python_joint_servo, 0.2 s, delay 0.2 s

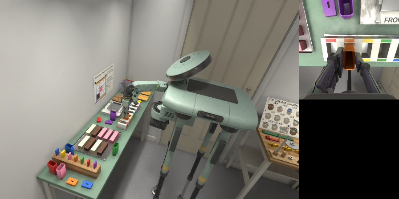R joints 95 99 -73 136 -72 95 -137, 510 -135 97, 0 0 -100, 1 -100 0, 25. Torso joints 618. Base. Camera 144 909 947, 16 -83 -53, -95 -27 14
arm.servo_j([1.663, 1.731, -1.282, 2.381, -1.248, 1.651, -2.395])
arm.gripper.move(0.025)
torso.move(0.618)
base.move(0.000, 0.000, 0.000)

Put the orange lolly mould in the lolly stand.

arm.servo_j([1.666, 1.717, -1.308, 2.393, -1.278, 1.639, -2.393])
arm.gripper.move(0.022)
